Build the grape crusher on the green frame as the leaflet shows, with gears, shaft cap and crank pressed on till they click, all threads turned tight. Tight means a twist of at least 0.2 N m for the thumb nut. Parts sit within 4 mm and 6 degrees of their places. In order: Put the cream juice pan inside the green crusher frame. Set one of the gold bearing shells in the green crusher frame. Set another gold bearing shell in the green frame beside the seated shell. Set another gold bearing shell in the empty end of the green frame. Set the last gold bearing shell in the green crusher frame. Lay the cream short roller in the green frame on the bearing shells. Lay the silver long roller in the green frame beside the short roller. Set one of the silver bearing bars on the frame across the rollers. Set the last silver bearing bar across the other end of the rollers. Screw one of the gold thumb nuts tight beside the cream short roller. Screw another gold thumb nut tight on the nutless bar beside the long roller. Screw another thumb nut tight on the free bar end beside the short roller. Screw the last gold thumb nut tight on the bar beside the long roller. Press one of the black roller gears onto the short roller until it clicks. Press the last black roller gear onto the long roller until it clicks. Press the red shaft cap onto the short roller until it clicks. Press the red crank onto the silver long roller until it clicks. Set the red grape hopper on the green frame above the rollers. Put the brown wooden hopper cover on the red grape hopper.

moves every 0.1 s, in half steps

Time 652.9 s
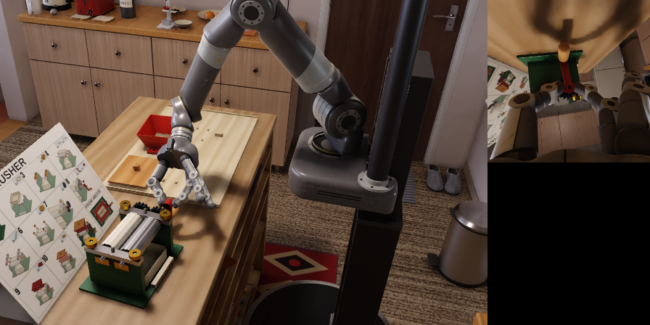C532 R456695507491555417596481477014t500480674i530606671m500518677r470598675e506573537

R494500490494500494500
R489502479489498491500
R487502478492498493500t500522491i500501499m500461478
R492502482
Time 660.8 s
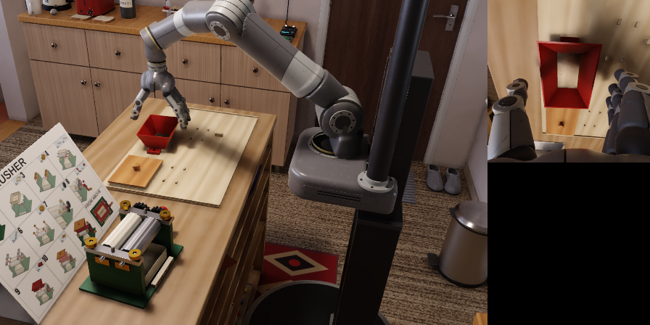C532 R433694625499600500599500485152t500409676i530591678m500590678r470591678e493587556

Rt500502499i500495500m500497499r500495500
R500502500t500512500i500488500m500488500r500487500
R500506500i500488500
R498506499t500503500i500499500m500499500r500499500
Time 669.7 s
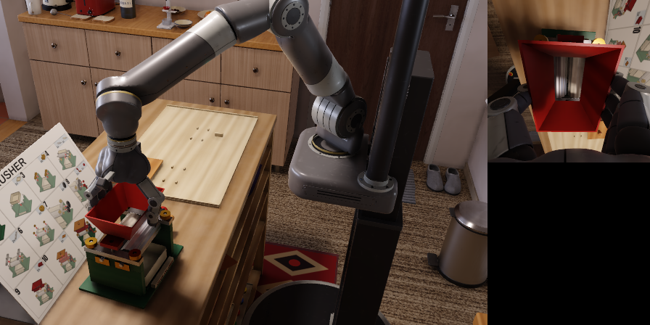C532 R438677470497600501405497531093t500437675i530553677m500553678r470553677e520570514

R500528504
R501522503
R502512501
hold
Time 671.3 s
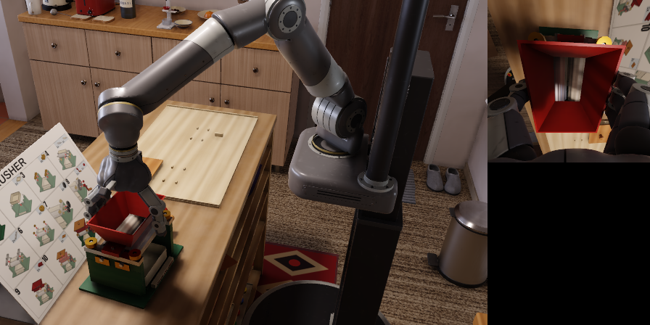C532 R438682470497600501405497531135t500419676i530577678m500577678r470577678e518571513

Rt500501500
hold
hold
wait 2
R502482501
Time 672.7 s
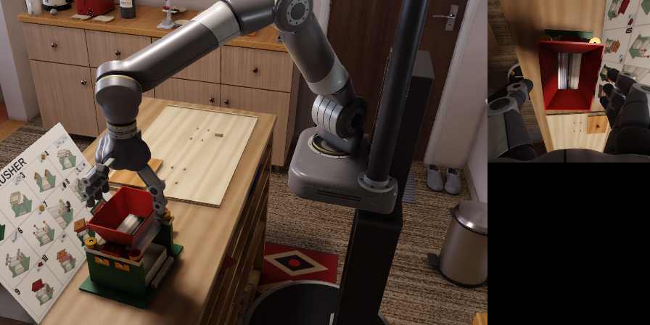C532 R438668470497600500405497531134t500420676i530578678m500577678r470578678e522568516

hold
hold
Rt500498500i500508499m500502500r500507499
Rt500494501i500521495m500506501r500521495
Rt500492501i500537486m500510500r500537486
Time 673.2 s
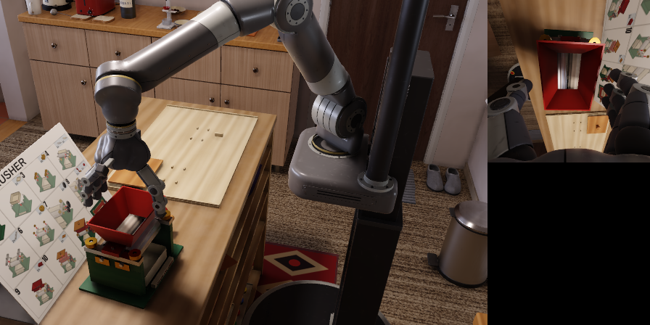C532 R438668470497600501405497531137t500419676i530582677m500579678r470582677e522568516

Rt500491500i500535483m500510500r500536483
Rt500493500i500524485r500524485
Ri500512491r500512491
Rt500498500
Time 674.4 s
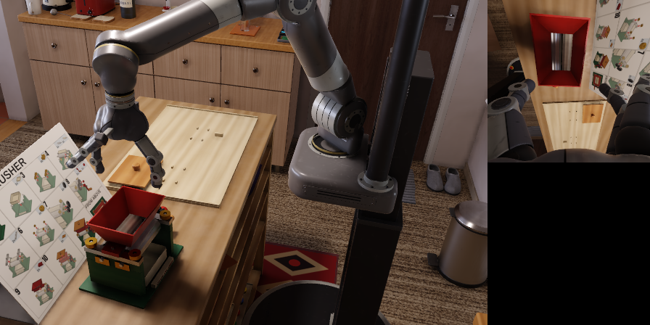C532 R436657482498600501405498530123t500424676i530623659m500570678r470625657e525564522

R490466557t500507499m500487500
R490468559500498500500t500507499m500488500
R491472562t500508499m500488500
R491478562t500509500m500488500
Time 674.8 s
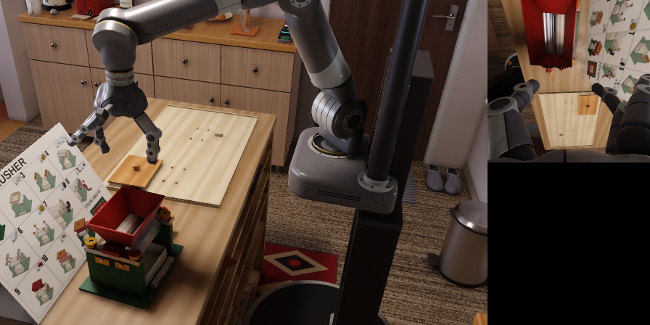C532 R434650497498600500404498529097t500433676i530623659m500553678r470625657e527561528

R489480561t500509500m500488500
R490484564501498498500t500510500m500488500
R489486566t500510500m500488500
R489490566t500510500m500488500
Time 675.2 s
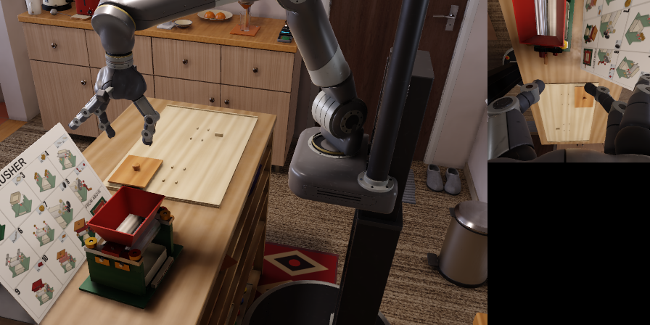C532 R431646511498600501404498528072t500444676i530623659m500538678r470625657e527560532

R489494566500498500500t500510500m500488500
R491496567t500512500m500495500
R491500567t500512500m500495500
R489504566501498498500t500512500
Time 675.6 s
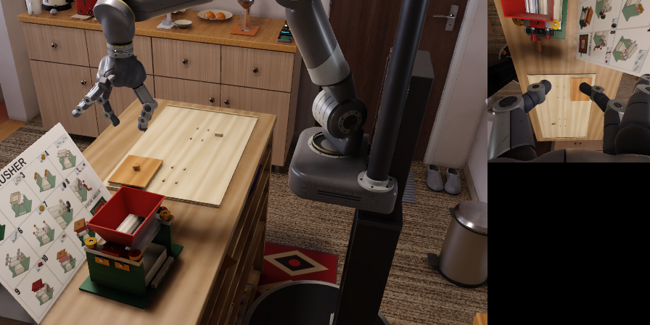C532 R428646526498600500404498527050t500456676i530623659m500530678r470625657e526560536

R490508564t500512500
R490512564t500512500
R490516564500498500500t500502500i500501499m500495499r500499501
R490520564t500502500i500502498m500499500r500499500
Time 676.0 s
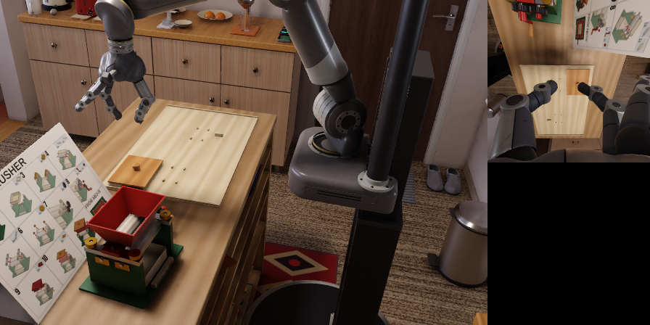C532 R426648538499600500403499526038t500466676i530623659m500527678r470625657e524561540

R489524561t500502499i500501498m500497499
R490528559500498500500t500507499i500499501m500492498r500498502
R491532558t500501500i500503498m500501500r500503497
R491538555t500504499i500502498m500496499r500503497
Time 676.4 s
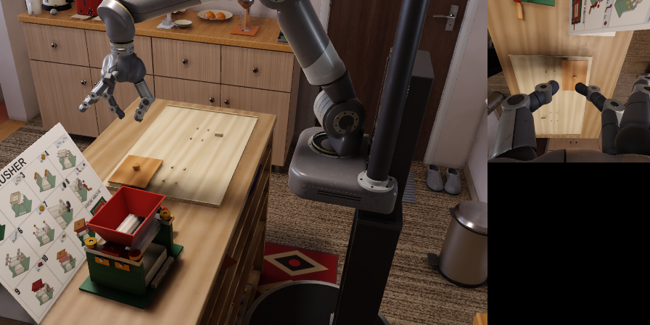C532 R423655553499600500403499525031t500469675i530622660m500523677r470621661e520563544

R493542551500498500500t500500501i500504496m500506502r500505496
R493544547m500505501
R493548543i500505496
R493552540i500503497
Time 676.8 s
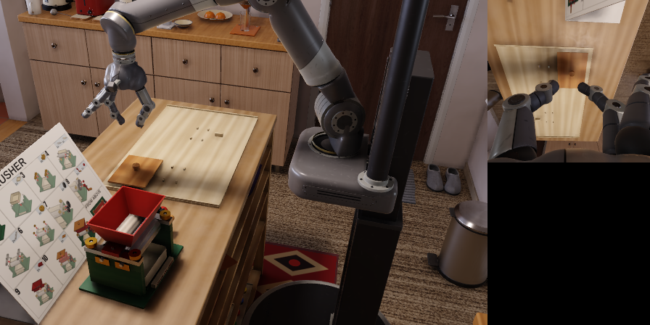C532 R422666563500600500403500524035t500469676i530623659m500528678r470623659e515566547

R495556536500498500500i500503497
R495558532
R496560526
R497562521502498501500
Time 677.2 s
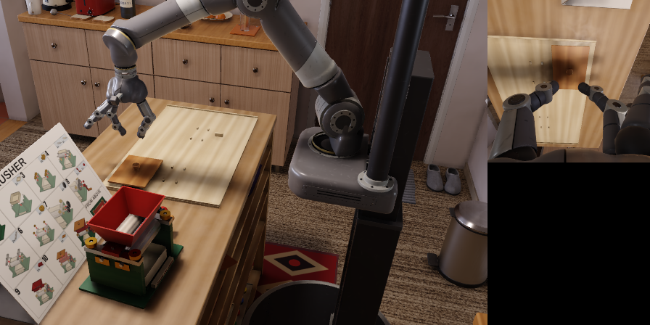C532 R420678569500600500403500523036t500469676i530625657m500528678r470623659e509570550

R498564520e474520501
R498564515
R498564511
R499564509500498500500
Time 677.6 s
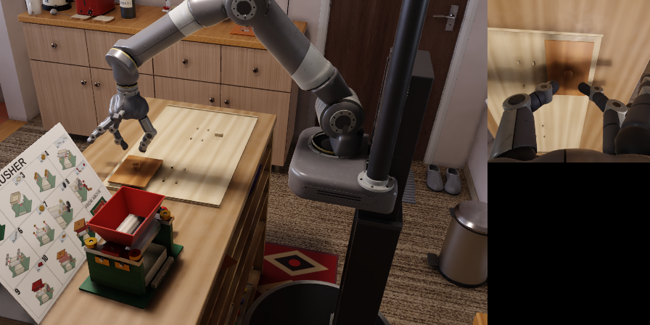C532 R420692573500600500402500522036t500469676i530625657m500528678r470623659e503575551

R500556504
R501544503
R502524501
R500508500
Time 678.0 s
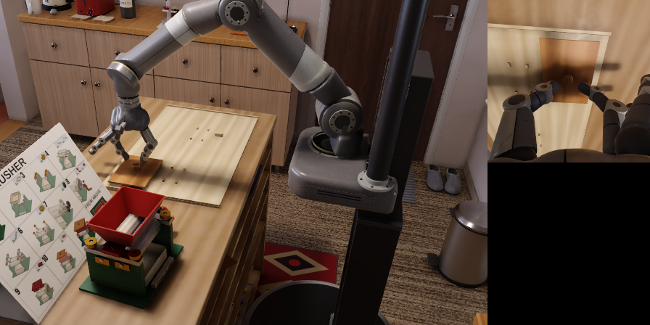C532 R420702574500600500402500521036t500469676i530625657m500528678r470623659e499579552

R500500500
hold
R500502500
R500516500
R501530498
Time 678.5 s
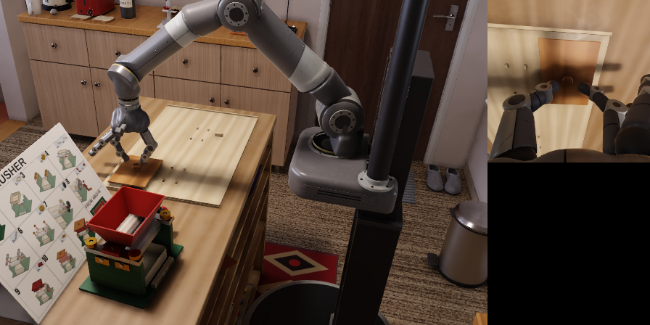C532 R420705573500600500402500521036t500469676i530625657m500528678r470623659e499579552

R503534499
R502528501
R500516500
hold
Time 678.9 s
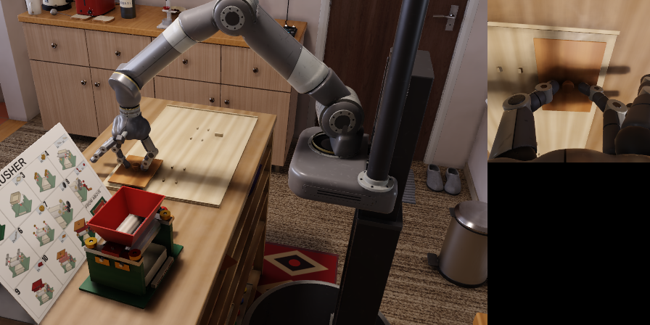C532 R420710573500600500402500521036t500469676i530625657m500528678r470623659e496582552

R500500500
hold
Rt500505500m500496500r500502498
Rt500506500m500495500
Rt500506500
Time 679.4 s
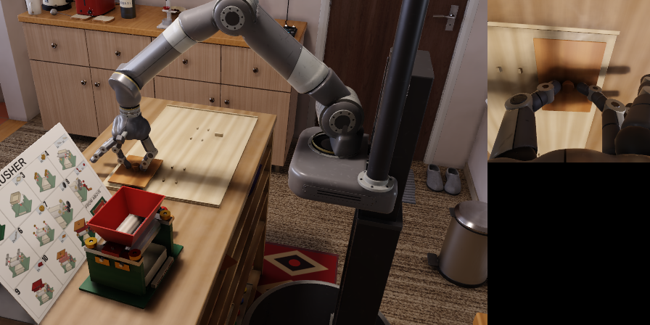C532 R420710573500600500402500521028t500473676i530625657m500525678r470623659e496582552

Rt500506500m500495500r500502498
Rt500506500m500495500
Rt500506499
Rt500501500m500499500
Rt500509497i500497503m500486495r500501499
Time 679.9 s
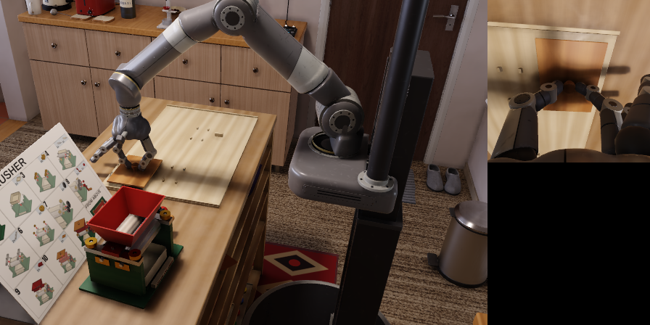C532 R420710573500600500402500521020t500478676i530625657m500522678r470622660e496582552

Rt500517493i500493506m500473488r500497502
Rt500524489i500493506m500465482r500494505
Ri500492506r500493506
Rt500524489i500492506m500466483r500494504
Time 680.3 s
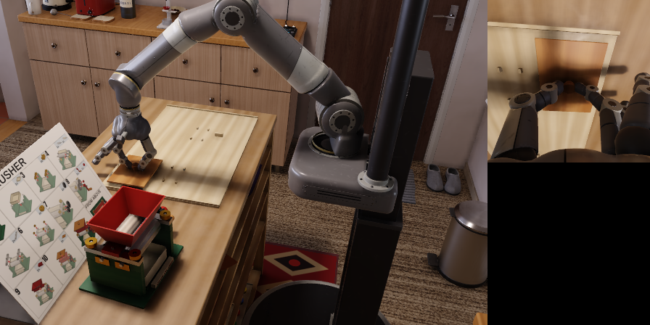C532 R420710573500600500402500521017t500480676i530618662m500519677r470615665e496582552

R500498500i500492506r500495503
R500496500t500523490i500492505r500495503
R500492500i500492505r500493504
R500486500i500492505r500492504
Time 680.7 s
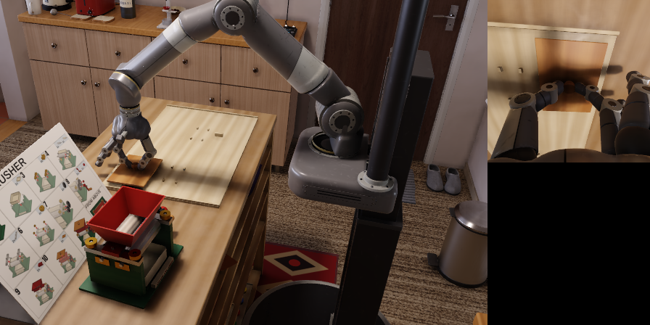C532 R420709573500600500402500521016t500480675i530607670m500519677r470607670e497581552

R500480500i500492505r500493504
R500480500r500494503
R500480500r500494503
hold
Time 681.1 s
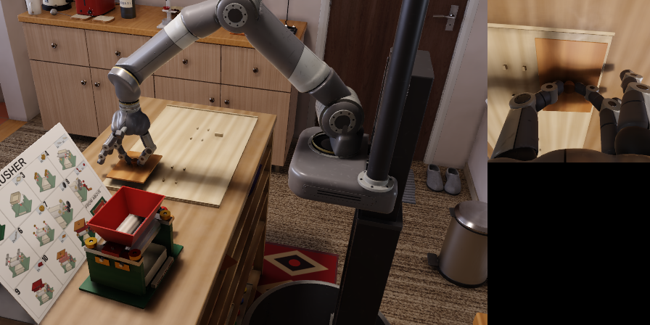C532 R420705573500600500402500521016t500480675i530600675m500520677r470599675e498580552

hold
R502500501r500497501
hold
hold
hold
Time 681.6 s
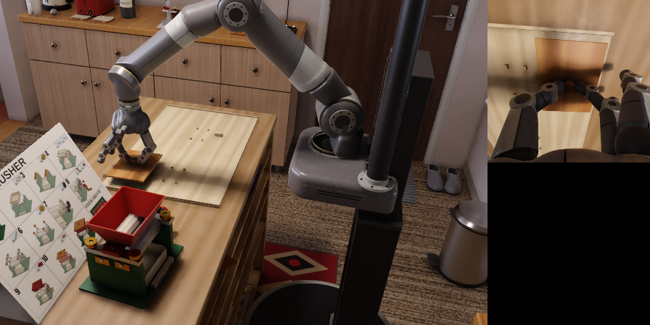C532 R420705573500600500402500521016t500480675i530599675m500520677r470594677e498579552

R499470497
R500440493500502500500
R505416480
R508406463
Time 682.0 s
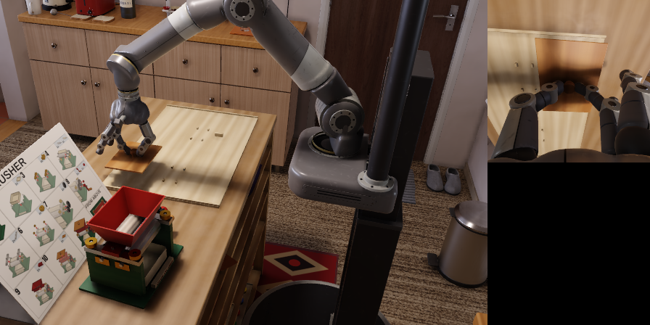C532 R420694571500600500402500522016t500480675i530599675m500520677r470594677e503575551

R508408444500502500500
R510416432
R512426421
R512432417501502498500
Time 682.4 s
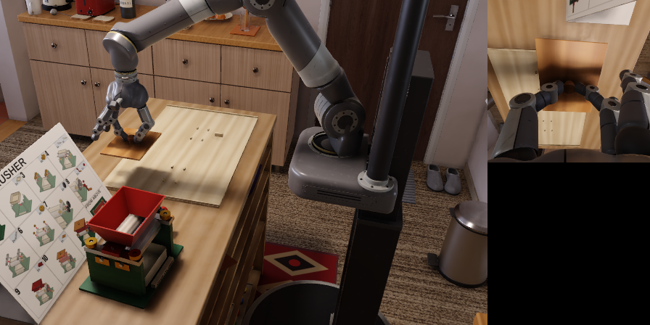C532 R422677559499600500403499523016t500480675i530599675m500520677r470594677e513567545

R514440410500504500500
R514446406
R515452404500502500500
R516458402
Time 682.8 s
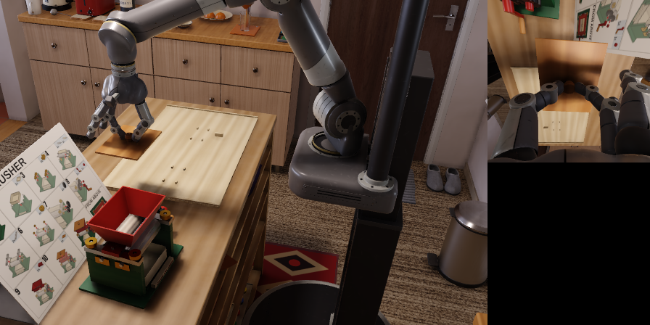C532 R426662537499600501403499525016t500480675i530599675m500520677r470594677e521562539

R515462400499502497500
R515466400498504499500
R514472397
R517476396500502500500
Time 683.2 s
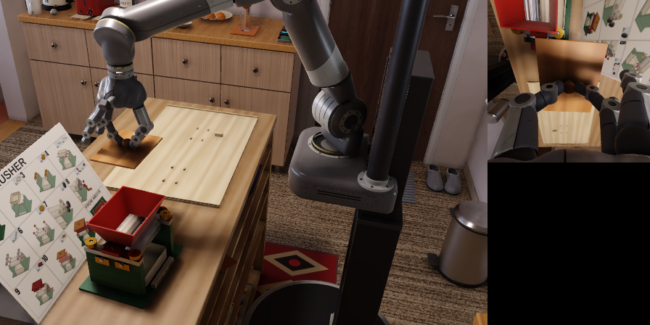C532 R430656517499600500404499527016t500480675i530599675m500520677r470594677e525561533

R515480395
R515486395500502500500
R516494394
R516502394500502500500
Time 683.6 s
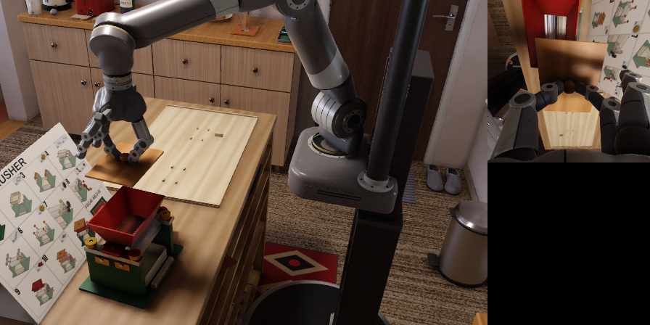C532 R434652490499600501404499529016t500480675i530599675m500520677r470594677e525563525

R515516400e493520454
R515530409
R510538436498502499500
R505538468
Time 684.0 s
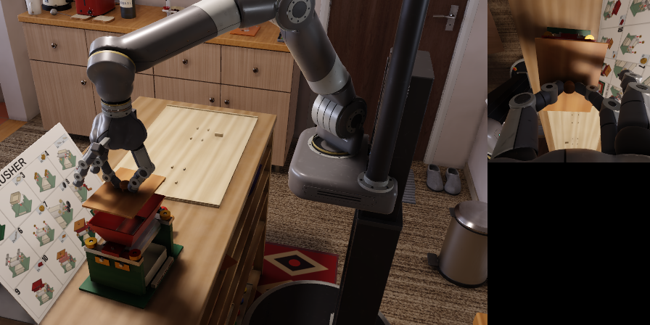C532 R437657472499600502404499530016t500480675i530599675m500520677r470594677e523567516

R501522491
R503506499499500502500
hold
hold
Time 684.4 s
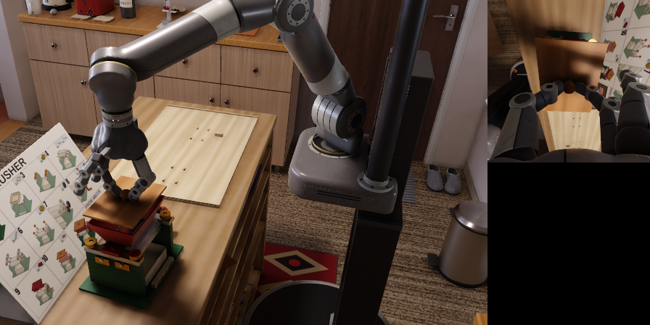C532 R438661469499600501405499530016t500480675i530599675m500520677r470594677e522568515

hold
hold
R501514503
R500528504499500502500
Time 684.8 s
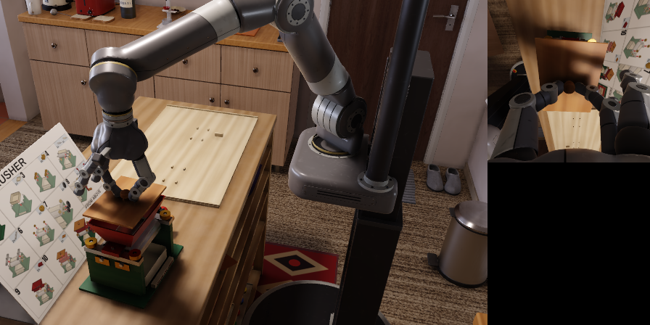C532 R438662470499600501405499530016t500480675i530599675m500520677r470594677e522568515

R499530502
R502520501
R502510501
hold
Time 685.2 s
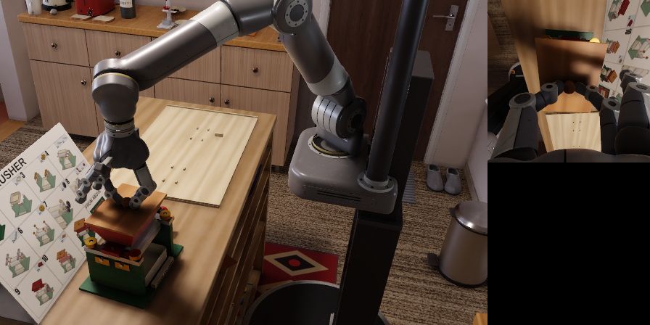C532 R438667470498600501405498530016t500480675i530599675m500520677r470594677e522568515

hold
Rt500512496m500481493
Rt500499500m500499500
Rt500498500m500501500
Rt500497500m500502500
Rt500497500m500503500
Rt500491500i500507496m500508500r500509496
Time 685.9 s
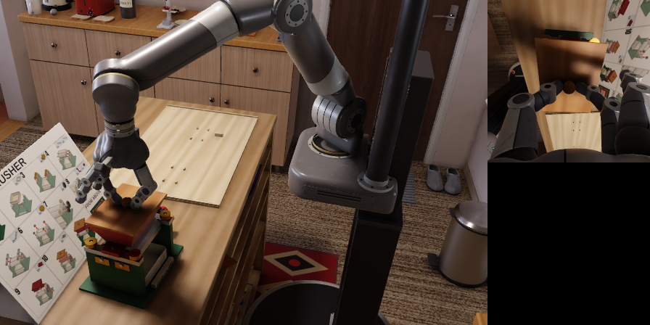C532 R438667470498600501405498530022t500477676i530599675m500523678r470594677e522568515

Rt500486500i500514491m500511500r500517491
Rt500485500i500515491m500508500r500520488
Rt500488500i500514490r500516489
Rt500492500i500512490r500514490
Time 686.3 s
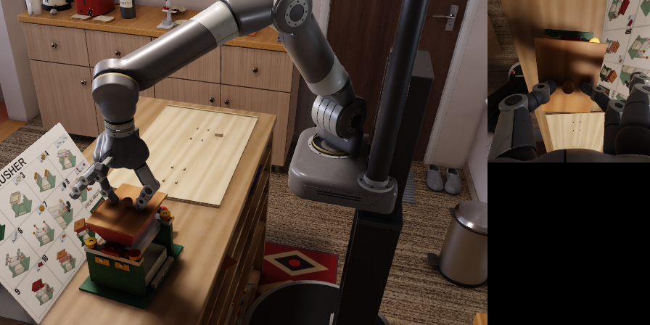C532 R438667470498600501405498530046t500463676i530615665m500532678r470614665e522568515

Ri500509492r500510492
Ri500506495r500506495
Rt500499500r500502498
Rt500501500r500505496
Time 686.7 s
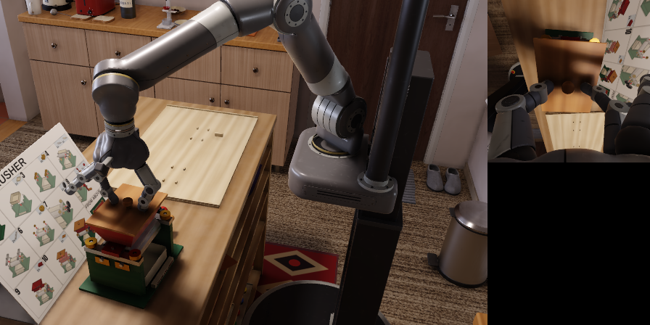C532 R438667470498600500405498530050t500460676i530624657m500532678r470621661e522568515

Rt500502500
Rt500504500r500503497
Rt500504500
R500488500t500504500i500500499
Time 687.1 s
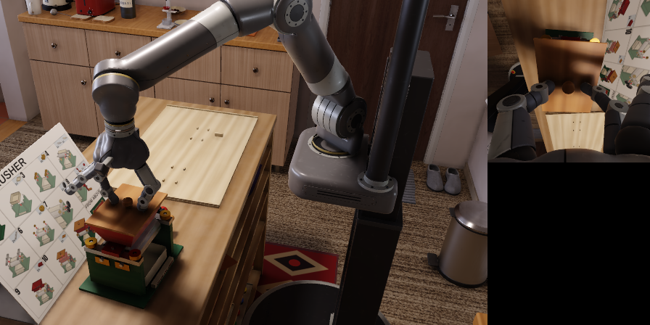C532 R438667470498600500405498530047t500462676i530624657m500532678r470625657e522568515

R500468500t500504500
R503446502i500501499
R509432505t500501500
R525432513
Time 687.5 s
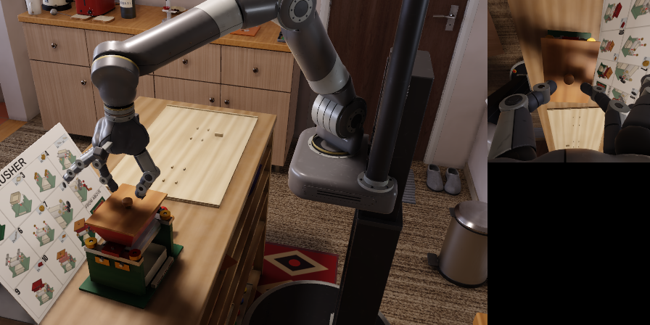C532 R439657470498600500405498530044t500465676i530625656m500532678r470625657e524566517

R549444524
R568454534
R575460538
R575464538
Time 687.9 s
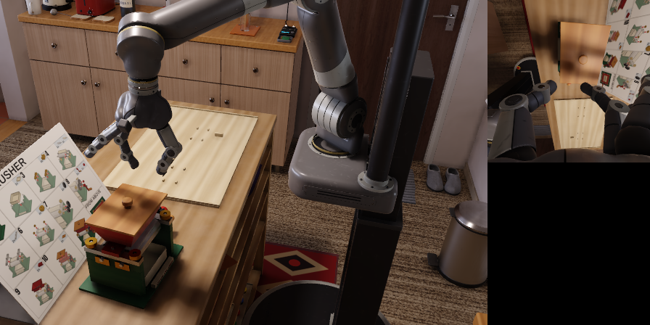C532 R450647476498600500405498530044t500465676i530625657m500533678r470625657e538557526

R575466535
R563470530
R547478523
R527490514
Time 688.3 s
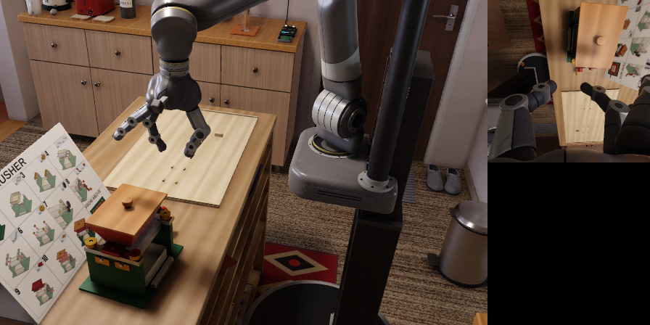C532 R465640484497600500405497530044t500465676i530625657m500533678r470625657e550552535

R511498504
hold
hold
hold
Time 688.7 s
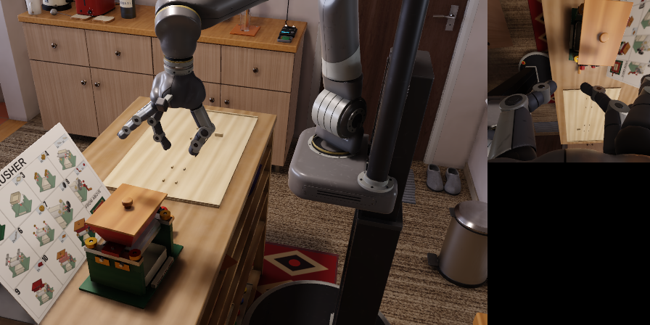C532 R467639485498600500405498530044t500465676i530625657m500533678r470625657e551552536

hold
hold
hold
hold
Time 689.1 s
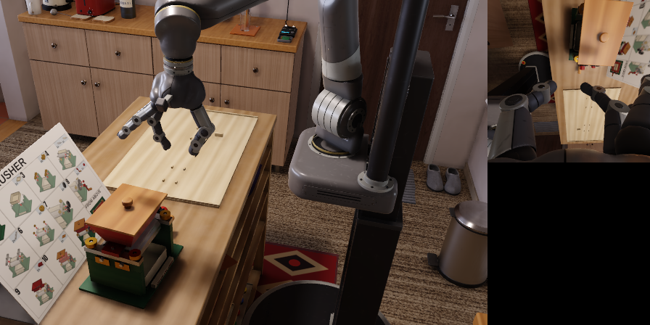C532 R467639485498600500405498530044t500465676i530625657m500533678r470625657e551552535

hold
hold
hold
hold
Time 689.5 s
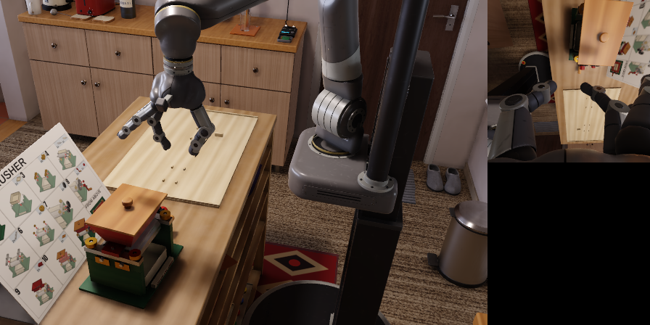C532 R467639485498600500405498530044t500465676i530625657m500533678r470625657e551552535

done
